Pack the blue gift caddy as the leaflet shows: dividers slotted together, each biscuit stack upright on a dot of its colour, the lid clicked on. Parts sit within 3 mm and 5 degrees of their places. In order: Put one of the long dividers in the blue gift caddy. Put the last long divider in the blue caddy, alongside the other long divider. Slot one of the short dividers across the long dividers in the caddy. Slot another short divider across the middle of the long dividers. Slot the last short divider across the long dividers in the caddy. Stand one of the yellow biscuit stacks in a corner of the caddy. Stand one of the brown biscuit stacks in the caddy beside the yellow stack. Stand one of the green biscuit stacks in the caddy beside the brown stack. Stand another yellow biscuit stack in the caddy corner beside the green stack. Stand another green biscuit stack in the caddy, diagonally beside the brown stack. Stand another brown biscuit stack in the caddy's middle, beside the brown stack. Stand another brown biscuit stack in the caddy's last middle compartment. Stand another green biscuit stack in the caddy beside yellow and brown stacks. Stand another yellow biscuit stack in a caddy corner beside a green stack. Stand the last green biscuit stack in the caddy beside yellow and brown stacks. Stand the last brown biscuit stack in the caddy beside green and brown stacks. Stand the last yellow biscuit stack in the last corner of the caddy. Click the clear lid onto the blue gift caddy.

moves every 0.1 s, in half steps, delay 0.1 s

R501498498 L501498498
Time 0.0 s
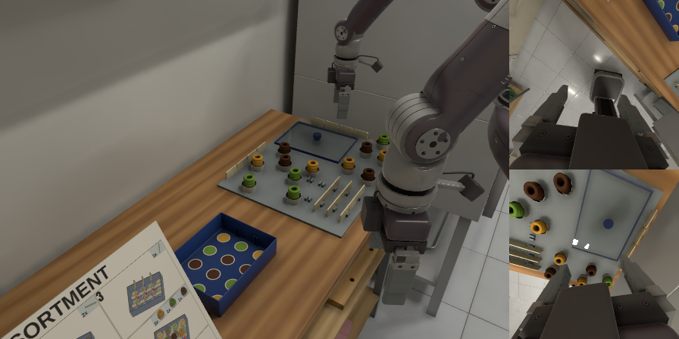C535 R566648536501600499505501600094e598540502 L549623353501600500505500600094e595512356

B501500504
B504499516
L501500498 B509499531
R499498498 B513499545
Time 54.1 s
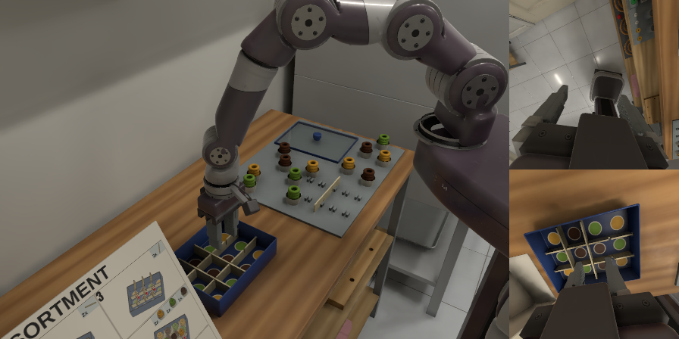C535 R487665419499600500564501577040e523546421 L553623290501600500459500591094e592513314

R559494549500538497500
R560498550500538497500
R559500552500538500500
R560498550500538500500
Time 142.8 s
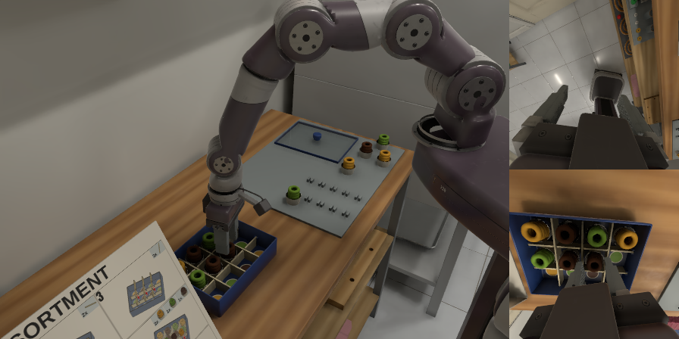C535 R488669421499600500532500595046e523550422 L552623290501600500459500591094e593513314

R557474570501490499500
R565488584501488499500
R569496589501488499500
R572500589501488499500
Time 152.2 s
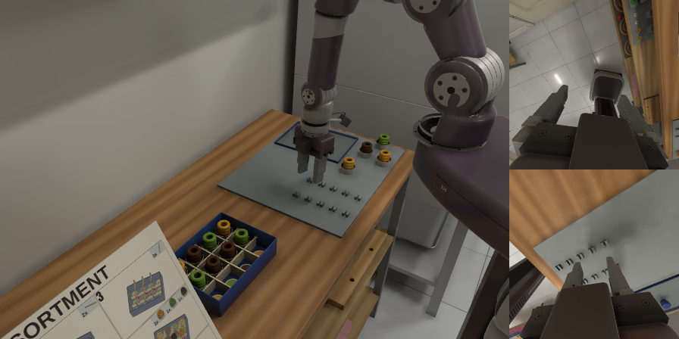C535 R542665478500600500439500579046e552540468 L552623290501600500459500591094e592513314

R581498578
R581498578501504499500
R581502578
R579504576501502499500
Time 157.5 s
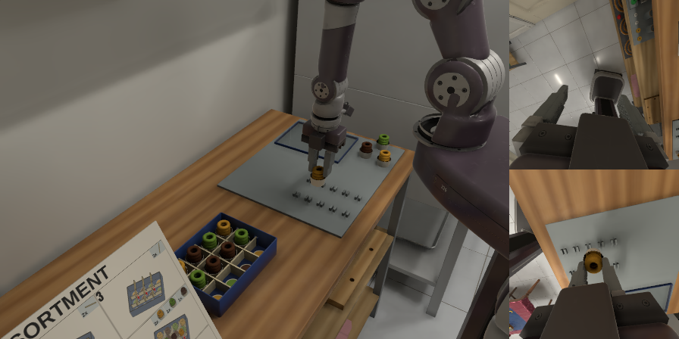C535 R542659468500600501416500554030e551533460 L553623290501600500459500591094e592513314

R433498410499476499500
R433498410500476500500
R434498406499476501500
R434498406499476501500
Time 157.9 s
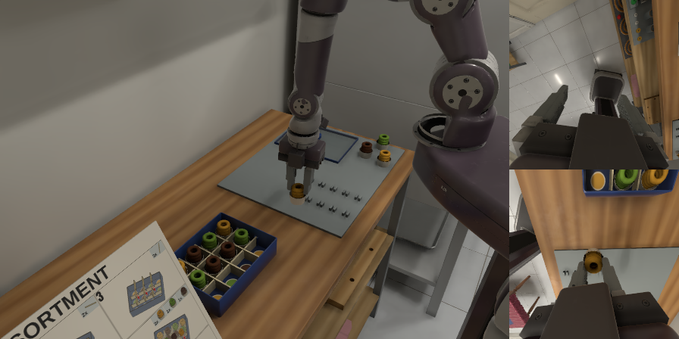C535 R525659448501600501407500537030e538534440 L552623290501600500459500591094e592513314

R435498407499476501500
R434498408499476501500
R434498408496476501500
R434498408496474501500
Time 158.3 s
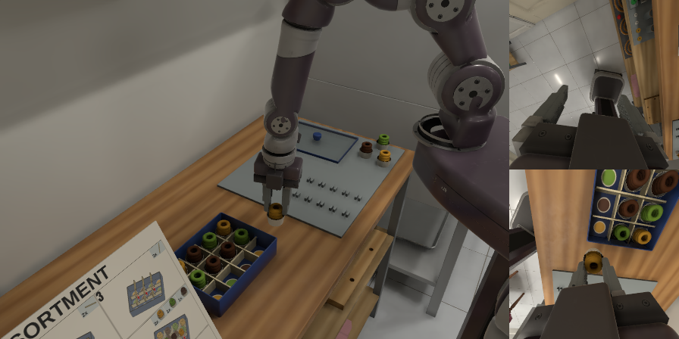C535 R511659429500600501402500520030e533536425 L553623290501600500459500591094e593513314

R434498408499476501500
R434500408499476501500
R433500410499476501500
R435504413499476501500
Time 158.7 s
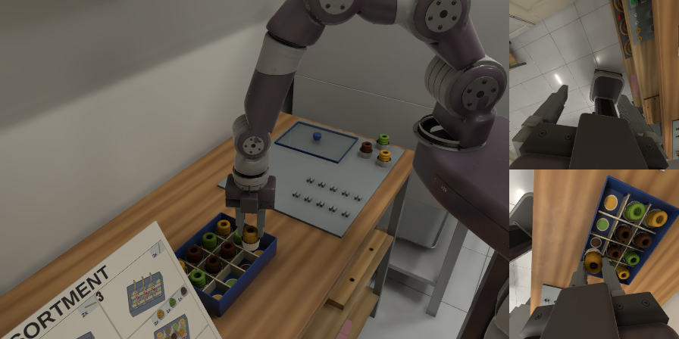C535 R497659411500600501400500503030e528541413 L553623290501600500459500591094e593513314

R443508422499476501500
R453512435499476501500
R466514452499480501500
R480514470499486501500
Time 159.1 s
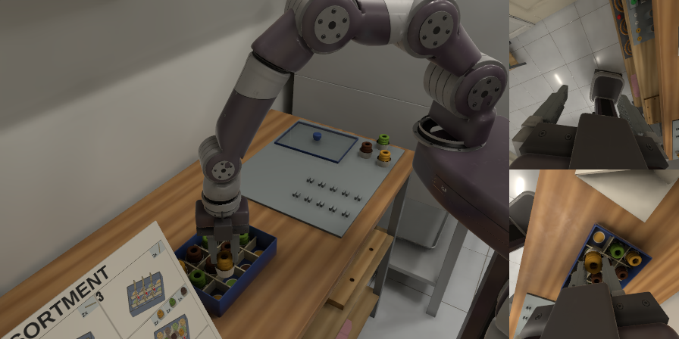C535 R485661396501600501401501486030e525549405 L553623290501600500459500591094e593513314

R489508485499492501500
hold
hold
R503498500
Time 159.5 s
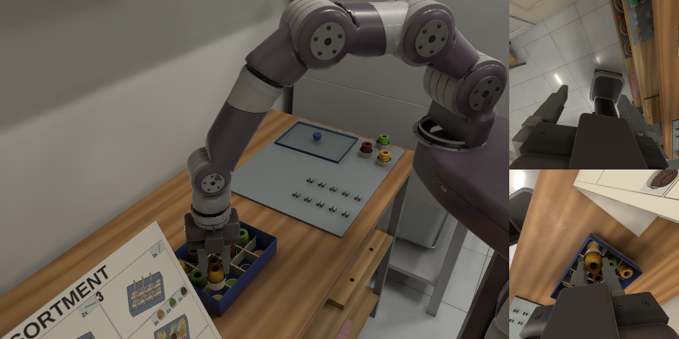C535 R483663393500600500402500481030e524551404 L553623290501600500459500591094e593513314

hold
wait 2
R503498503
hold
hold
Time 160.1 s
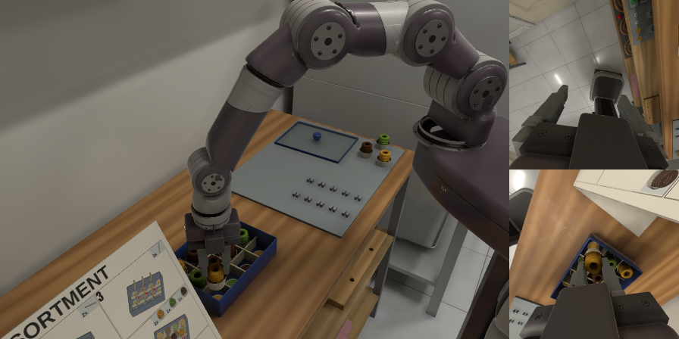C535 R483663393500600500402500481030e524551404 L553623290501600500459500591094e593513314

hold
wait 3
R501504501
R503512503
R503528503
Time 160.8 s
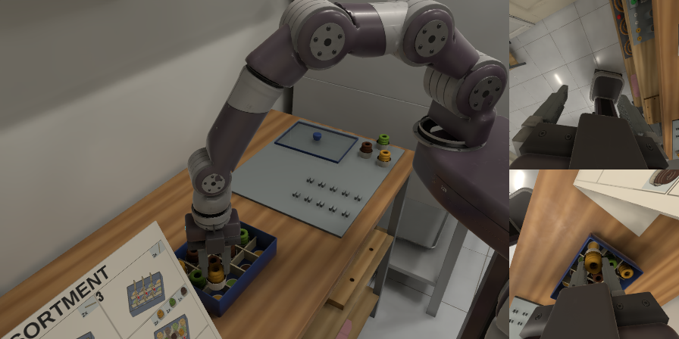C535 R483664393500600500402500481030e524551404 L553623290501600500459500591094e593513314

R501542501
R501546501
R501542501
R503534500
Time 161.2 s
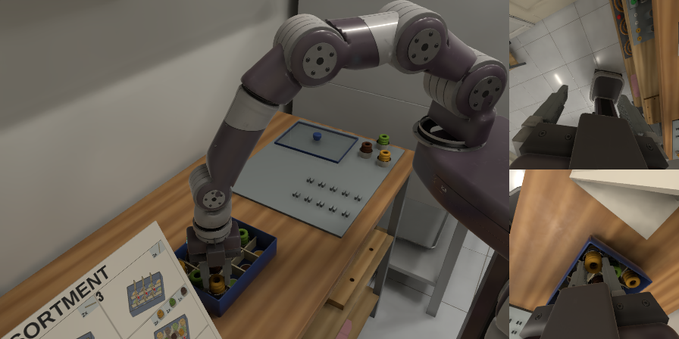C535 R483673394500600500402500481030e522558403 L552623290501600500459500591094e593513314

R503524500
R503510500
hold
hold
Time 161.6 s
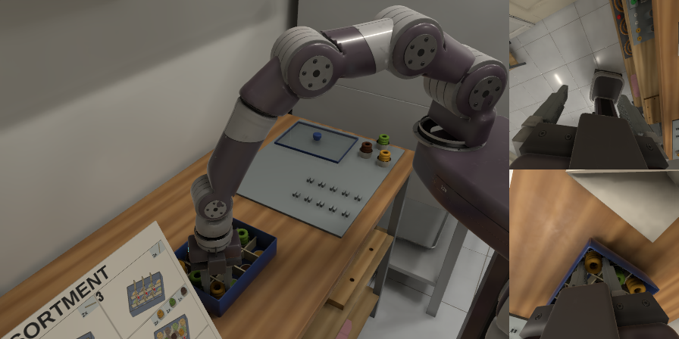C535 R483677394500600500402500481030e521562403 L553623290501600500459500591094e593513314

R501500501500500500510
R501500501500500500506
R503500500
hold
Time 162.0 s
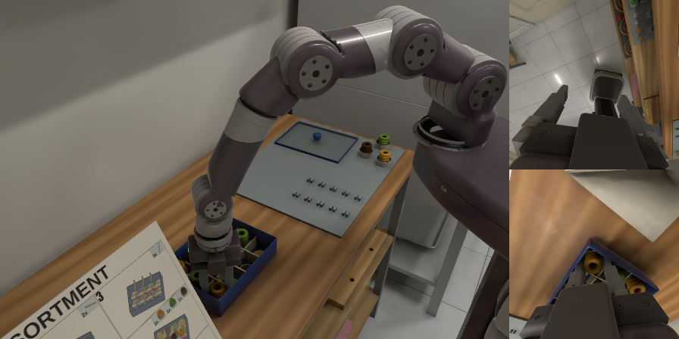C535 R483677394500600500402500481036e521562403 L552623290501600500459500591094e593513314

hold
hold
R501466501
R504436504500502500510
R520434525500508500500
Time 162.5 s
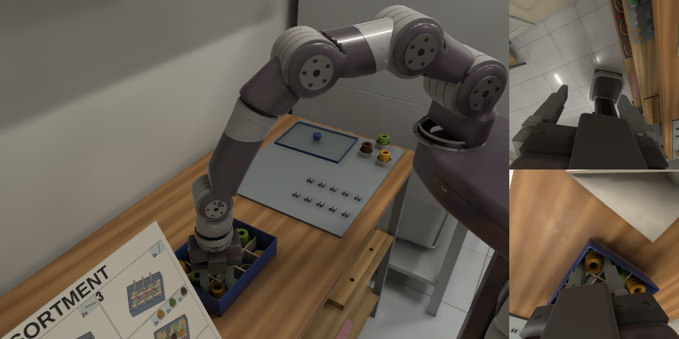C535 R483673394500600500402500481037e522557404 L552623290501600500459500591094e593513314

R542454551500516500500
R560474573499522499500
R569488586499526499500
R573496590501528499500
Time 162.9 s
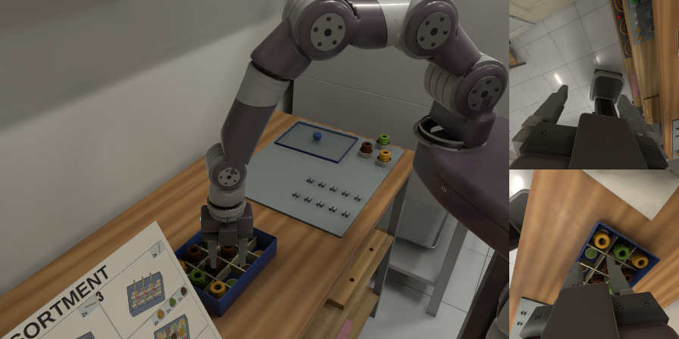C535 R490665403499600500400499491046e525548409 L553623290501600501459500591094e593513314

R575498592501528499500
R576498590501528499500
R576498590501530499500
R576498590501530499500
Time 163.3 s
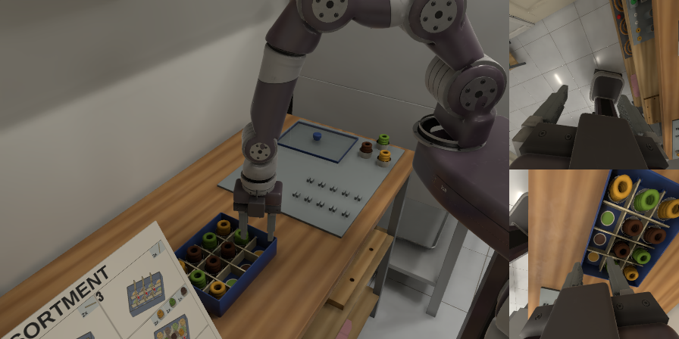C535 R506665421500600500401500511046e529542422 L553623290501600501459500591094e593513314

R576500593500528500500
R576500593500528500500
R576498593501528499500
R576498590501530499500
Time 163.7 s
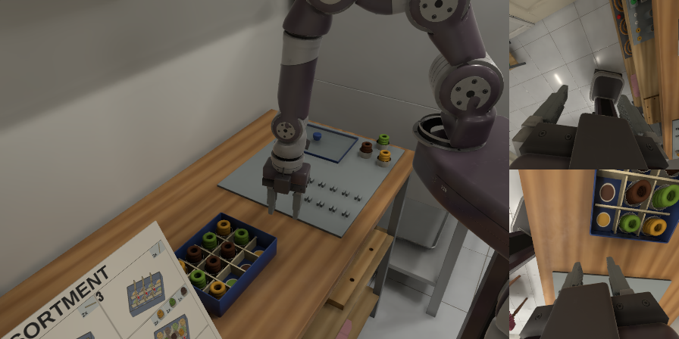C535 R521665440500600499405500532046e535539437 L553623290501600501459500591094e593513314

R579500591501530499500
R579500591500528500500
R577498592500528500500
R575498592500528500500
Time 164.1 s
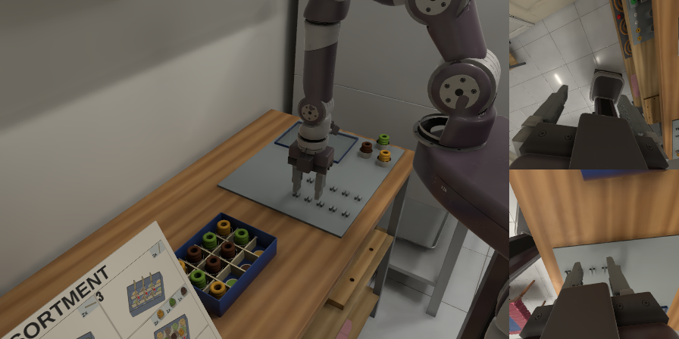C535 R539665461500600500415500553046e546539459 L553623290501600501459500591094e592513314

R573496593500528500500
R573496593501530499500
R573496596501530499500
R573494596501528499500
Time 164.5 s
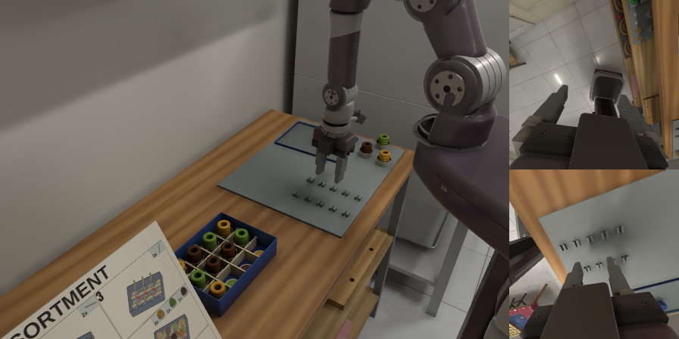C535 R554666479500600499428500569046e560539475 L553623290501600500459500591094e592513314

R573494596501528501500
R574494595501530501500
R574496595501530501500
R577498592501528499500
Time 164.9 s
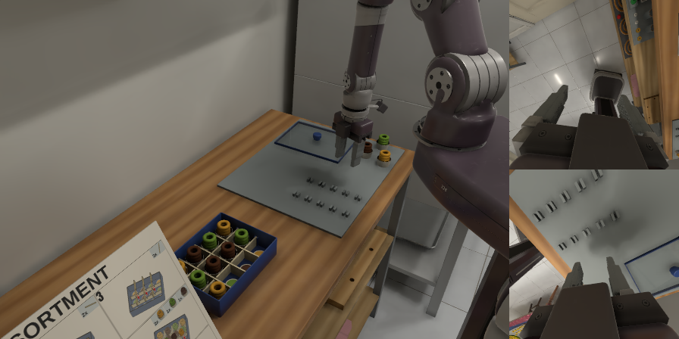C535 R569665498499600499444500583046e576540485 L553623290501600500459500591094e592513314

R579498591501528499500
R577498592501528499500
R576498590501528499500
R576500590503530497500
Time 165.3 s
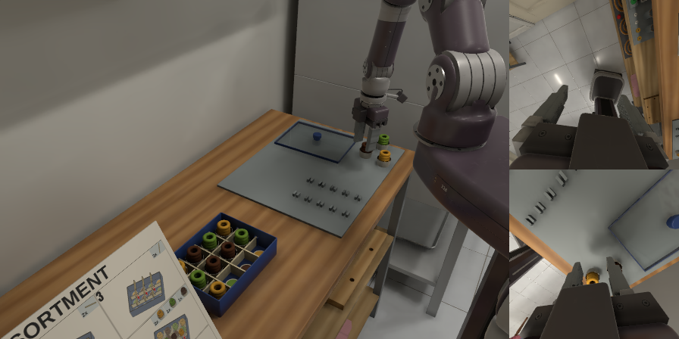C535 R585665517499600499461500592046e589545491 L553623290501600500459500591094e592513314

R575504589503530497500
R568508579501528499500
R556512566501528499500
R539514548501524499500
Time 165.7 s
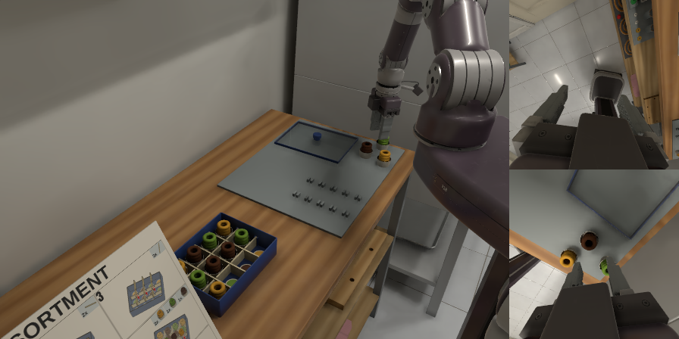C535 R598666533499600499479501598046e596551495 L553622290501600500459500591094e592513314

R526514531501516499500
R515508513503508500500
hold
hold
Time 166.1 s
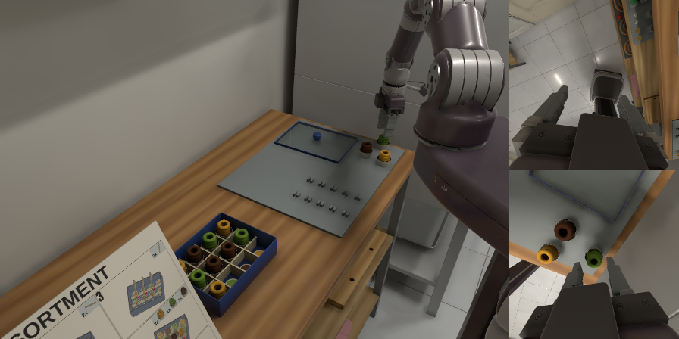C535 R604669540499600500492500600046e600557498 L553622291501600500459500591094e592513314

hold
hold
R500498500
hold
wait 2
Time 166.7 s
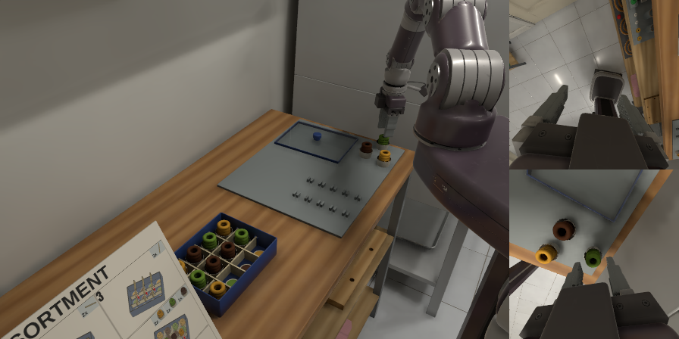C535 R604669540499600500491500600046e600557498 L553623290501600500459500591094e592513314

hold
hold
hold
R497498497
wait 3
R499508496
R497518494
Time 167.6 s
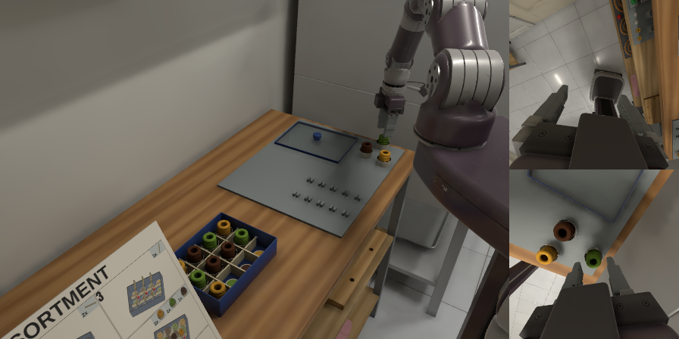C535 R603669540500600500491500600046e599558498 L553623290501600500459500591094e592513314

R499524496
R500526497
R500520497
R500512497
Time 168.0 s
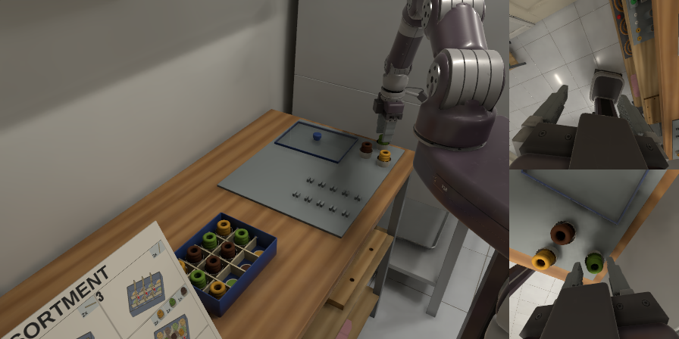C535 R603674540499600500491500600046e599561499 L553622291501600500459500591094e592513314

R501504499
R501500499
hold
R500498497500500500480
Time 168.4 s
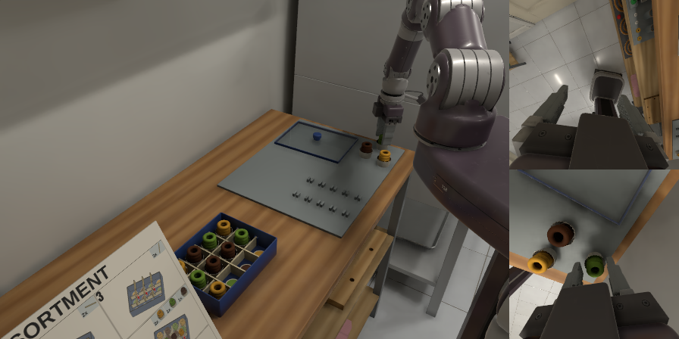C535 R603676540499600500491500600046e599563499 L553623290501600500459500591094e592513314

hold
hold
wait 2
R500498500500500500494
hold
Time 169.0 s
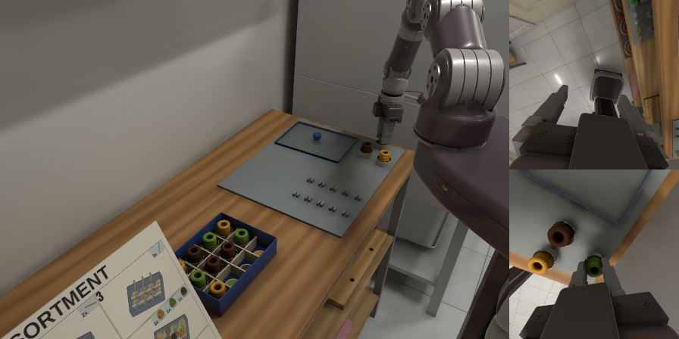C535 R603676539499600500491500600031e599563499 L553623290501600500459500591094e592513314

hold
hold
R500464497
R499430496
R488418481500502500500
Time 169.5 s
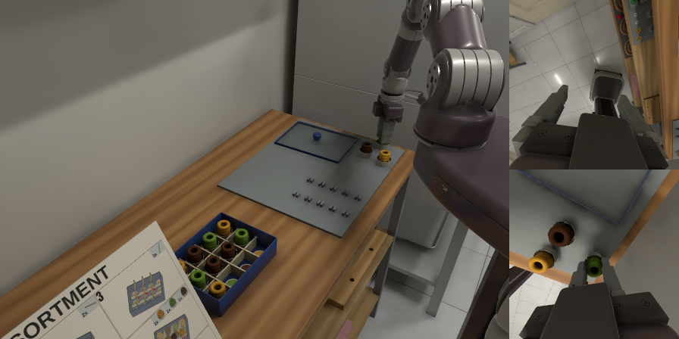C535 R603671540500600501491499600030e599557497 L553622291501600500459500591094e592513314

R474432464499504499500
R454454442499506499500
R438474424499508501500
R431490414499508501500
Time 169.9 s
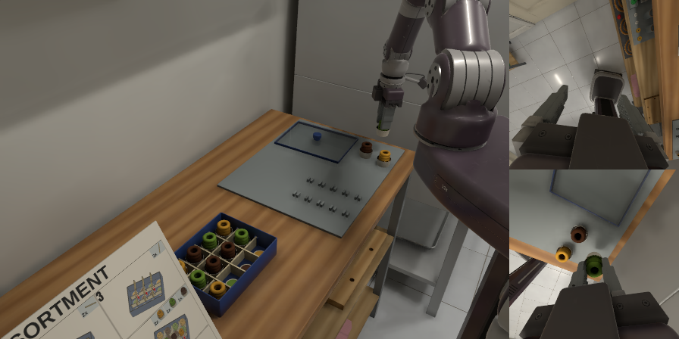C535 R598660533500600501494499600030e595546493 L553623290501600500459500591094e592513314

R431496411499508501500
R431498411499506501500
R431498411499506501500
R431498411499506501500
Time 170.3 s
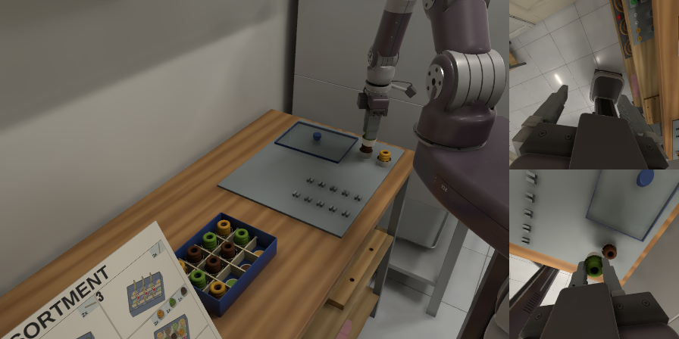C535 R581659513500600501500499600030e583537485 L553623290501600500459500591094e592513314

R431498411499508501500
R431498411499508501500
R430498410497506503500
R430498410497506503500
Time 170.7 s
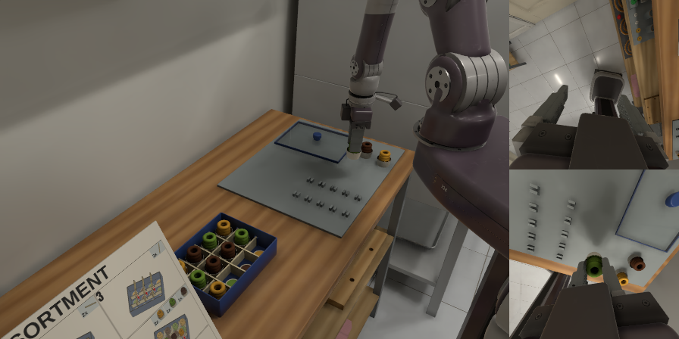C535 R567659496501600501505499600030e570534478 L553623290501600500459500591094e592513314

R431498411499508501500
R431498414499508501500e437496441 Le499500499
R431498414497506500500e448500423 Le497500497
R430496413499506499500e456502412 Le499498499
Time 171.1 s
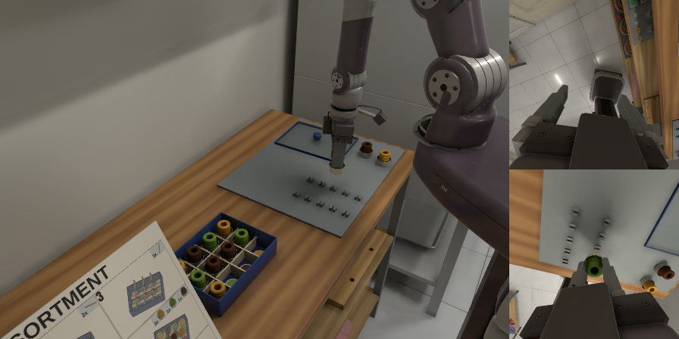C535 R552659477500600500510500599030e557533467 L552623290501600500459500591094e592513314

R430494413500508500500e456500415
R430496413500508503500e452500425
R431498411499506501500e449502430
R431500411497506500500e453504426
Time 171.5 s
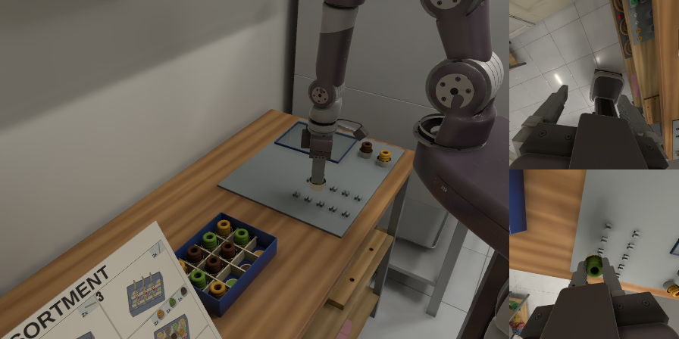C535 R537659460500600501516499599030e547533450 L553623290501600500459500591094e592513314

R430498413499508501500e460506425
R431498411499508501500e464506427
R431496411499506501500e467508429
R434498411499506501500e470510432
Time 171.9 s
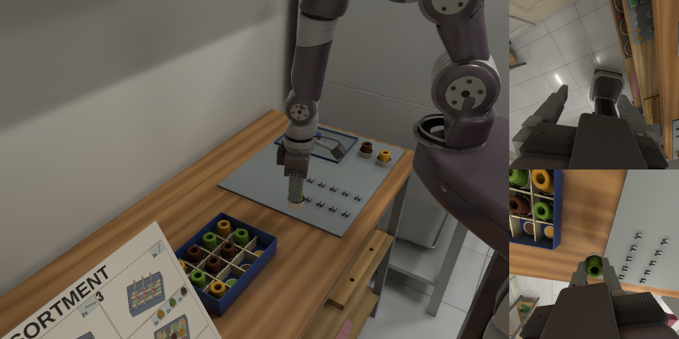C535 R523659442501600501520499598030e539535435 L552623290501600500459500591094e592513314

R434498411497508503500e471514437
R431500411496508501500e477516440 Le499498499
R431500411497506500500
R432500413499506501500
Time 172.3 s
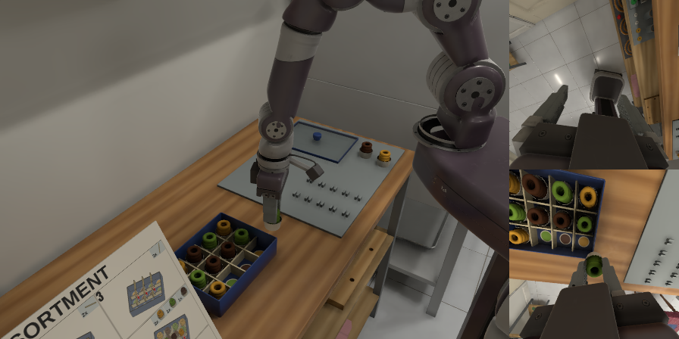C535 R508659424501600501525499597030e533538422 L553623290501600500459500591094e592513314

R434502414497508503500
R440508424497508503500
R451514436499506501500
R465516453499506501500
